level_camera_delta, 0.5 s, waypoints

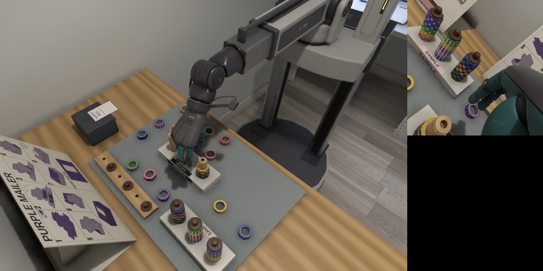R -37 661 482, 0 100 0, -50 0 -87, 53, tips 15 13 122, 24 81 123, 6 81 123, -8 29 72, -18 31 63. Base. Camera 805, -1 77 64, 100 1 0

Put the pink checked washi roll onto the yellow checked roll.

R382542508500440500499t500501500i500500500m500500500r500502506l500501507 B500500500
